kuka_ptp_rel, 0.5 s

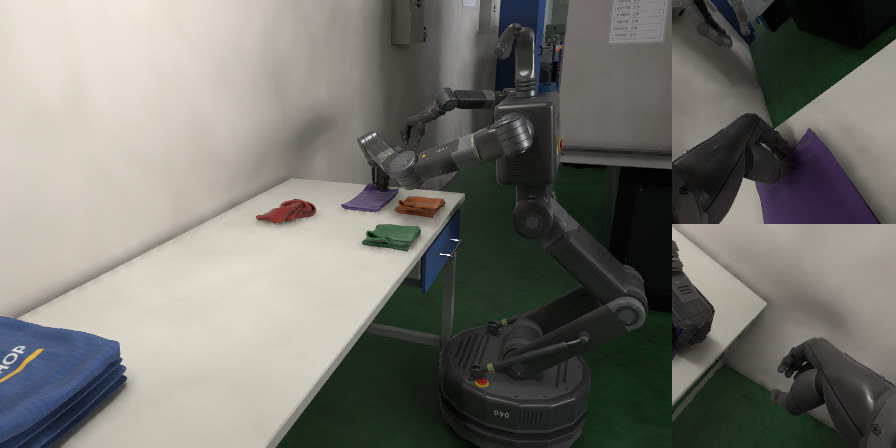R joints 97 77 -86 123 57 -63 54, 492 -322 958, 17 0 -98, 98 0 17, 26, tips 15 26 124, 21 67 126, 4 67 126, -13 68 121, -27 70 109. L joints 71 -1 -60 57 78 -72 -45, 539 -121 820, 0 -1 -100, 1 100 -1, 7, tips 15 -33 126, 21 -55 127, 4 -55 127, -13 -52 122, -28 -55 109. Torso joints 228. Base. Camera -152 1843 1405, 39 -86 -33, -91 -41 -3

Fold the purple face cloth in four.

L: PTP_REL {A1 -0.11, A2 0.27, A3 0.02, A4 0.49, A5 -0.05, A6 -0.07, A7 0.20}
L: GRIP(0.0)
L: SET_thumb({thumb_x 5.6, thumb_y -41.5, thumb_z -23.6})
L: SET_index({index_x -3.0, index_y 24.9, index_z -12.1})
L: SET_middle({middle_x 0.7, middle_y 10.2, middle_z -6.9})
L: SET_ring({ring_x -0.1, ring_y 3.2, ring_z 0.4})
L: SET_little({little_x -0.2, little_y 3.9, little_z 0.1})
